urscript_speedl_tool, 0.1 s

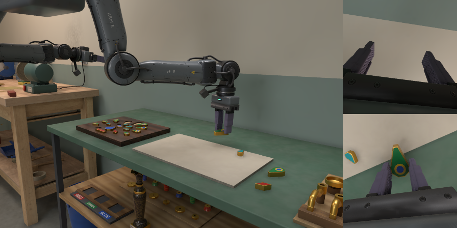R 190 255 918, -2 100 -2, -54 1 84, 36. L -371 18 1392, 62 17 76, -77 -4 64, 94. Base. Camera 323, 0 21 98, 100 -1 0

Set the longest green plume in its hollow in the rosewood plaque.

speedl(in_tool([0.095, 0.271, -0.001, 0.01, -0.05, -0.16]), a=5) # right
rq_move(255) # right
speedl(in_tool([0.000, 0.000, 0.000, 0.00, 0.00, 0.00]), a=5) # left
rq_move(0) # left
set_base([0.000, 0.000, 0.00])
